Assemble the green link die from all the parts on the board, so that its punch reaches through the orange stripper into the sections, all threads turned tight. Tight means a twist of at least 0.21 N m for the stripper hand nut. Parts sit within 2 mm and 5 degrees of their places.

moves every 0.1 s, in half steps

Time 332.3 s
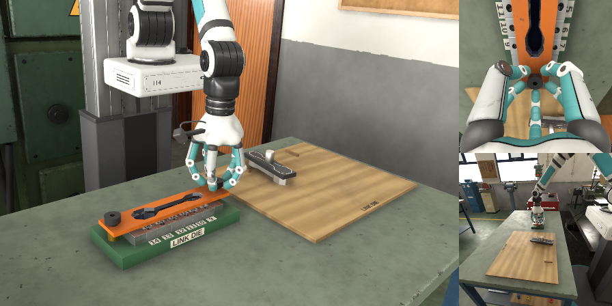C521 R499599450500600500511500599039t500472646i527491647m516522646r484523646l474492647e469463514

R499498502500408500500
R497498501500444500500
hold
hold
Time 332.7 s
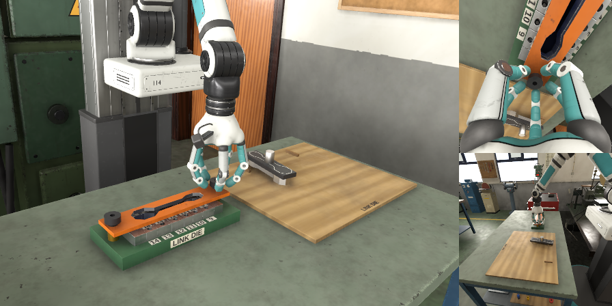C521 R499599450500600500477500597039t500472646i527491647m516522646r484523646l474492647e469463514

hold
hold
hold
R499500502
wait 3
Rt500503500i496501500m498498500r501498500l504501500
R498498499498502499500t500504500i495502500m498497500r502497500l505502500
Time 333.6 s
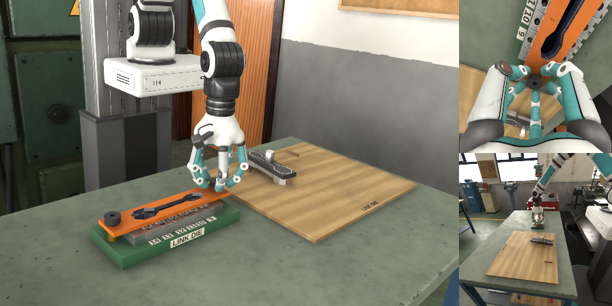C521 R499599450500600500477500597039t500473646i526492647m516522646r484522646l474492647e469463514

R498498499498506499500t500504500i495502500m498497500r502497500
R497498501500514500500t500504501i495502500m498496501r502497501l505502500
R497500501500548500500t500504500m498497500r502497500
R497500501500584500500t500501500i499500500m499498500r501498500l501500500
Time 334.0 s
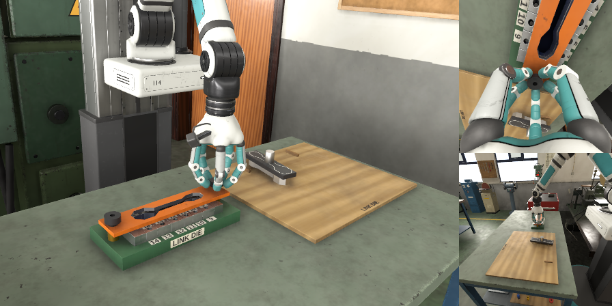C521 R499599450500600500495500600029t500478647i520494647m514518647r486519647l478494647e469463514

R497498501501598498500t500502498i495501497m497497497r502496497l506501497
R499498502501602498500t500506496i490503494m494492495r505492495l511503494
R499498502500602500500t500510495i486505492m492489493r508489493l515504492
R497498501500602500500t500508496
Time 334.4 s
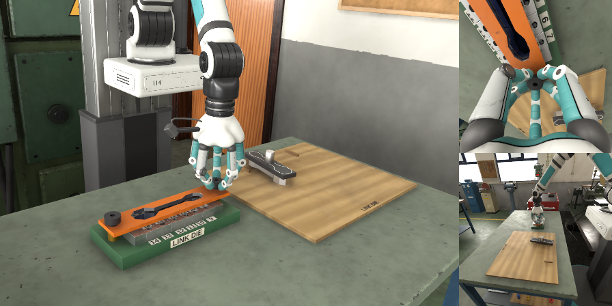C521 R499600450500600500566500575024t500480645i518493646m511516645r488517645l481494646e469463514

R497496501500602500500m494491494
R497496501500602500500
R497496501500602500500
R497496501500602500500r506489493
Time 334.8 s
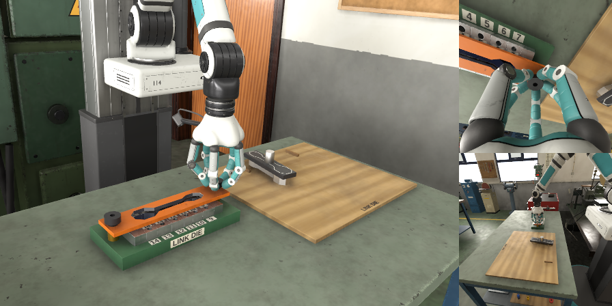C521 R499600450500600500600500507024t500480645i518493645m512516645r488518645l481495646e469463514

R497496501500602500500
R497496501500602500500
R497496501500602500500
R497496501500602500500
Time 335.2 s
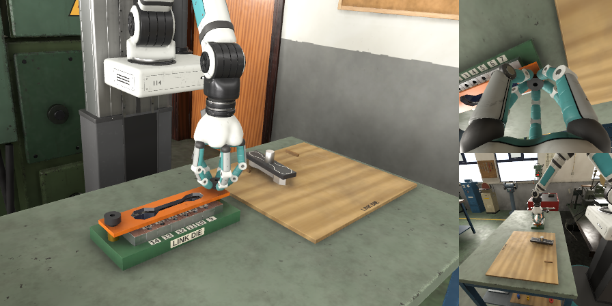C521 R499600450500600500576500435024t500480645i518493645m512516645r489518645l481495646e469463514

R497496501500602500500
R497496501501602498500
R497496501501602498500i488507493m493492495r505488494
R497496501500602500500
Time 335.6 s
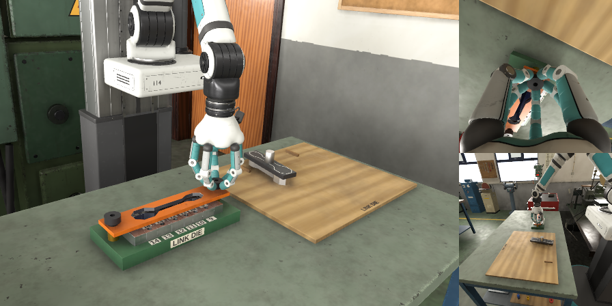C521 R499600450500600500508500400024t500480645i518493646m512516645r489517645l481495646e469463514

R497496501500602500500
R497496503500602500500
R495496502500602500500
R497498503500602500500
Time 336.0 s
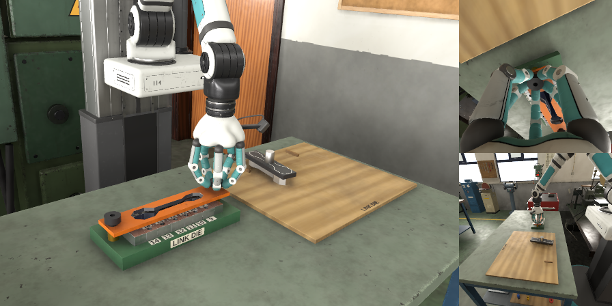C521 R499600450500600500436500423024t500480645i518494646m511516645r488517645l481495646e469463514

R497496503500602500500
R497496503500602500500
R497498503500602500500
R497496503500602500500
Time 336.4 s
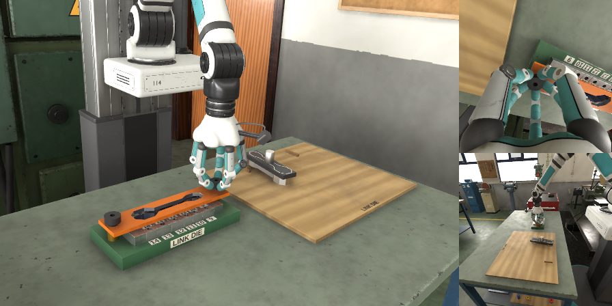C521 R499600450500600500400500490024t500480645i518494646m511516645r488517645l481494646e469463514

R497496503500602500500
R497498503500602500500
R497496503500602500500
R497496503500592500500
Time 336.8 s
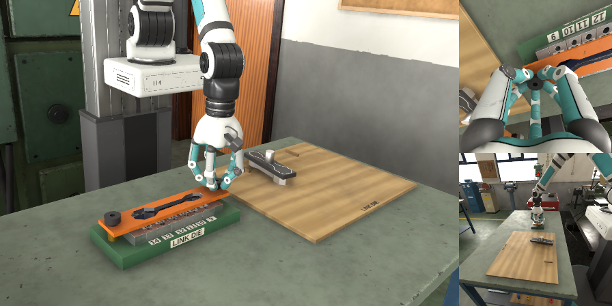C521 R499600450500600500422500563024t500480645i518494646m511516645r488517645l481494646e469463514

R498498504500554500500
hold
R498496504500502500500
hold
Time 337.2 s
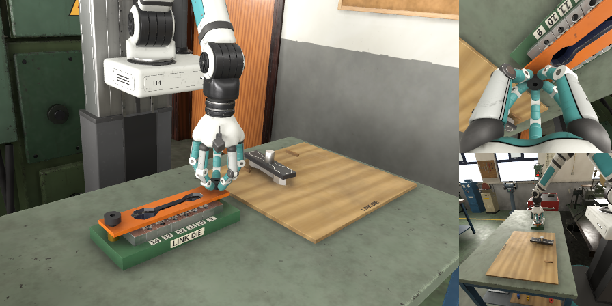C521 R499600450500600499440500580024t500480645i518494646m511516645r488517645l481494646e469463514

Rt500505498i491504495m496494497r504492496l510502495
Rt500501499i497501499m499498499r501498499l503501499
R499496502500496500500t500499500i501500500m500501500r500501500l499500500
R499498502500494500500m500501500
R499498502500482500500m500501500r499501500
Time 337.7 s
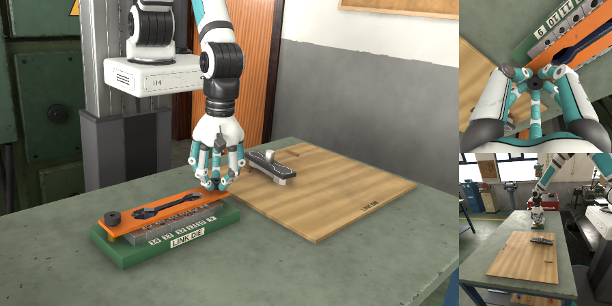C521 R499600450500600499437500578027t500478646i520493646m512517645r487518646l479493646e469463514

R497498501500448500500t500499500i501500500m501501500l499500500
R497498501500414500500t500497500i503499500m502502500r498502500l497499500
R499498502500400500500t500496499m503503499l496499499
R499498502500398500500t500498499m502502499
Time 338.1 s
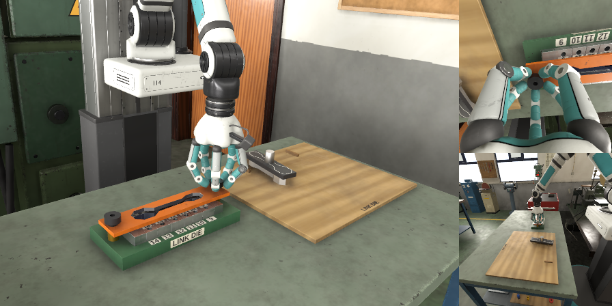C521 R499600450500600500403500524033t500475645i522493646m514519645r486520645l477493646e469463514

R497498501500398500500t500499500i502499500m501501500l497499500
R497498501500398500500t500499501i503499500m501502501r499501501
R497498501500398500500m502502502r499502501l498499501
R499498502500398500500t500498501
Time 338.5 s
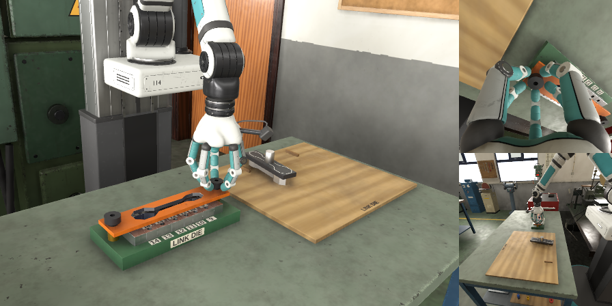C521 R499600450500600500414500449036t500474646i525492646m515521646r485521646l474492646e469463514

R499498502500398500500i502500501
R497498501500398500500m501501500r499501500
R498498499500400500500i501500500
R498498499500400500500
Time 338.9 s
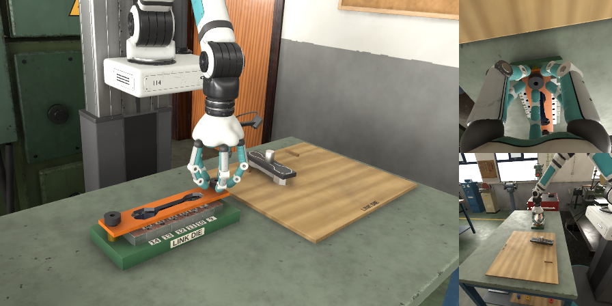C521 R499600450500600500474500403039t500472646i526492647m516522646r484522646l474492647e469463514

R499498502500398500500
R499498502500398500500
R497498501500398500500
R497498501500398500500
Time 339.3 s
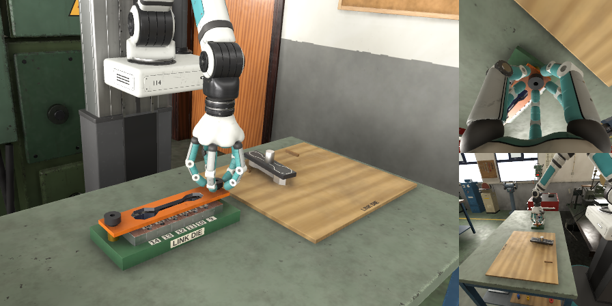C521 R499600450500600500550500413039t500472646i526492646m517522646r484522646l474492647e469463514

R497498501500398500500
R499498502500398500500
R499498502500398500500
R499500502500398500500
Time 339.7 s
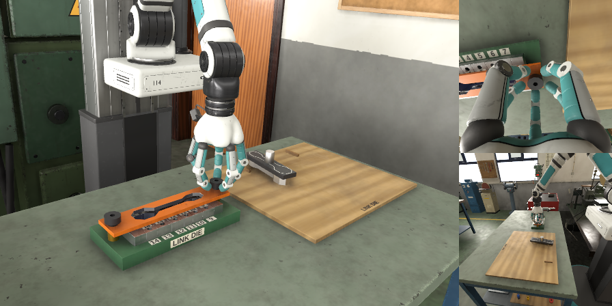C521 R499599450500600500596500473039t500472646i526492646m517522646r484522646l474492647e469463514

R498500499500398500500
R498498499498400499500
R497498501498400499500
R499498502500398500500
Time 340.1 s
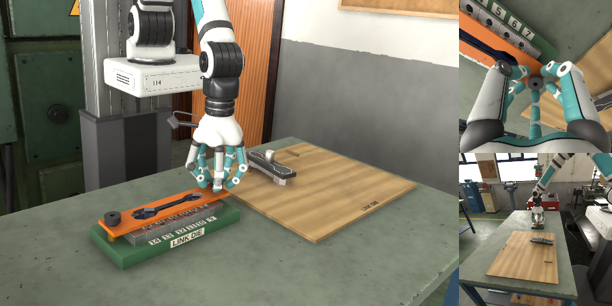C521 R499600450500600500588500548039t500472646i526492646m517522646r484522646l474492647e469463514

R499498502500398500500
R497498501500398500500
R497498501500398500500
R499498502500398500500
